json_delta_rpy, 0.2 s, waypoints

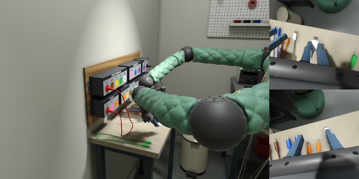R 647 49 834, -57 2 -82, 4 100 -1, 60. L 647 212 846, -27 -46 -84, 0 88 -48, 16. Base. Camera 422 1117 1321, 34 -89 -30, -93 -36 1

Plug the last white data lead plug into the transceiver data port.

{"right": {"position": {"x": 2.9, "y": 36.9, "z": -2.9}, "rotation": {"roll": 0.1, "pitch": 1.1, "yaw": -0.3}}, "left": {"position": {"x": 0.7, "y": -0.5, "z": -0.3}, "rotation": {"roll": -1.1, "pitch": -0.2, "yaw": 0.4}, "grip": 0.00}}
